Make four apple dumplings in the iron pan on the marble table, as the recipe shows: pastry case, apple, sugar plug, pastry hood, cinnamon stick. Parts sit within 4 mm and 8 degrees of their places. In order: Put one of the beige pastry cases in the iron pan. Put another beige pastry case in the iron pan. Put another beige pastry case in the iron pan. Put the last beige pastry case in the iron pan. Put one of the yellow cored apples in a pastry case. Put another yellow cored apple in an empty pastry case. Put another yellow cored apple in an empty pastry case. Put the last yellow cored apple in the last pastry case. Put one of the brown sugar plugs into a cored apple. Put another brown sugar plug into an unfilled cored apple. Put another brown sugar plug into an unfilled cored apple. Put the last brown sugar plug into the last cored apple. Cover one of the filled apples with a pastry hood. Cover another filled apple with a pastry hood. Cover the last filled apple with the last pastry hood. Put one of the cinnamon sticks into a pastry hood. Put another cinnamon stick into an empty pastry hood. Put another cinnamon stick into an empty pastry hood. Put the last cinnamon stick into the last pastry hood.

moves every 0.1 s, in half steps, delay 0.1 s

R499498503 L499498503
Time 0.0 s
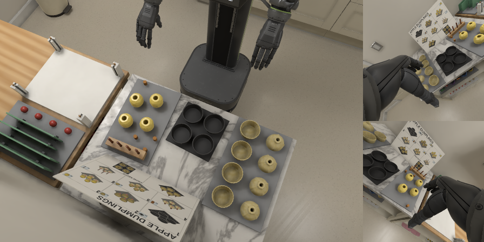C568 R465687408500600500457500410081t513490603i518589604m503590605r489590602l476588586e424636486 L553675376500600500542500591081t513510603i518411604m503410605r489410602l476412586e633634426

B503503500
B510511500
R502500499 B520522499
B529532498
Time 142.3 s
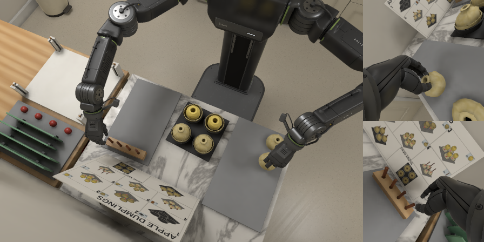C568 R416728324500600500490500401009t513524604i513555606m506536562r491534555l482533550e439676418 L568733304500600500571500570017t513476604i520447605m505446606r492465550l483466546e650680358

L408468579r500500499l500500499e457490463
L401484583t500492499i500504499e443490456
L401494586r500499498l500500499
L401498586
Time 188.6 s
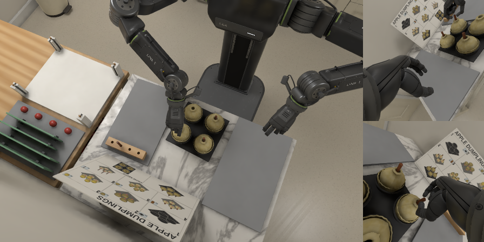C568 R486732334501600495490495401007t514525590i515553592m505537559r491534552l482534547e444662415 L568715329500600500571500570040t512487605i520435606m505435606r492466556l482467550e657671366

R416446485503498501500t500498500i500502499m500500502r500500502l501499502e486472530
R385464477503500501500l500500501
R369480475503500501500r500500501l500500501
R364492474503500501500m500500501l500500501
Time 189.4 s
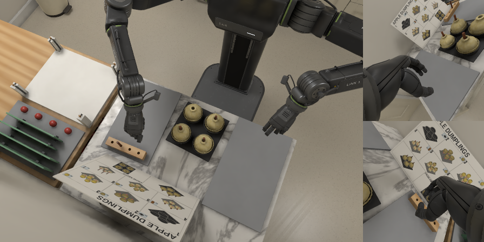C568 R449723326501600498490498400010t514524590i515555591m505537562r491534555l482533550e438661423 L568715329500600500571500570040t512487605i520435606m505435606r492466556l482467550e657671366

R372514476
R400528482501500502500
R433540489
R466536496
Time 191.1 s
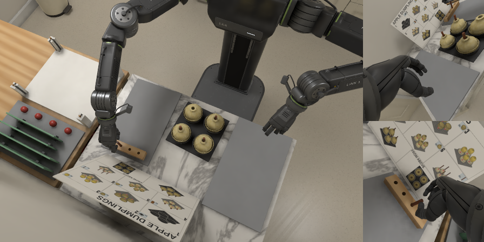C568 R426736321500600500490500400010t514524590i515555591m505537563r491534555l482533550e441677416 L568715329500600500571500570040t512487605i520435606m505435606r492466556l482467550e657671366

R501508504
R501504504t500503500i500498500
R501502504t500505500i500496500
R499502503i500496500
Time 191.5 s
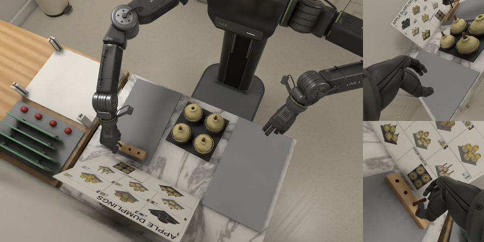C568 R426739321500600500490500400009t514524590i515555591m505537563r491534555l482533550e441678416 L568715329500600500571500570040t512487605i520435606m505435606r492466556l482467550e657671366

Ri500495500
Ri500495500
Rt500501500i500495500
Rt500502500i500495500
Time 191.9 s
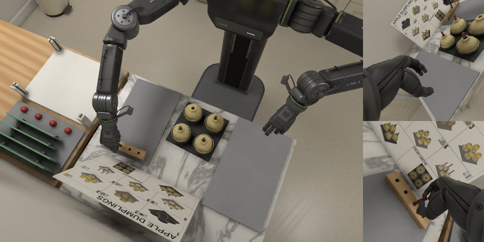C568 R426739321500600500490500400002t514528590i515549592m505537563r491534555l482533550e441678416 L568715329500600500571500570040t512487605i520435606m505435606r492466556l482467550e657671366

Rt500499500i500499500
R502496503t501502498i501498498m500500499r500500499l500500499
R501480502t501503497i501497497m500500497r500500497l500500498
R502458503t501505498i501496498e499476503
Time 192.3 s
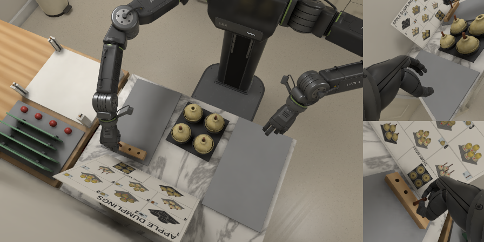C568 R426739321500600500490500400001t514528591i516547592m505537562r491534555l482533550e441678416 L568715329500600500571500570040t512487605i520435606m505435606r492466556l482467550e657671366

R503432505m500500497l501500498e497460507
R513416508t500504499m500500497r500500498l501501498
R536410519497500499500r500500498
R563414531m500500497r500500498l500500498
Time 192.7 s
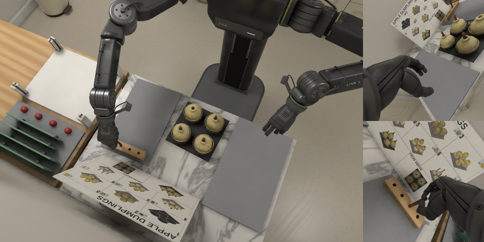C568 R426730322500600500490500400000t515529590i516547591m506537558r492534552l482533547e440672417 L568716329500600500571500570040t512487605i520435606m505435606r492466556l482467550e657671366

R587436546
R604462554499500498500m500500498r500501498l500500498e486444548
R615484559499500498500e490452540
R618494559499500498500e495460532
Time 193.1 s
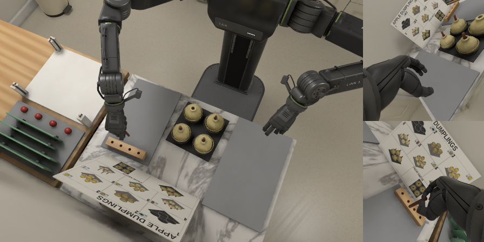C568 R439718328500600498490498401000t514529590i516547591m506537555r492534550l482534545e437662426 L568715329500600500571500570040t512487605i520435606m505435606r492466556l482467550e657671366

R619498558499500498500e498468523
R619500558e501472516
R620500560499500498500
R619500561
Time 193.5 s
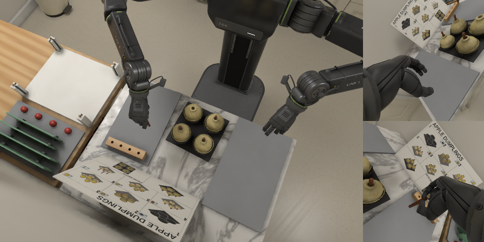C568 R459717337500600497490497401000t514529590i516547591m506537555r492535549l482534544e436655431 L568715329500600500571500570040t512487605i520435606m505435606r492466556l482467550e657671366

R620500560498498497500
R619500558
R616500558e519486474
R613502556499500498500e523484466
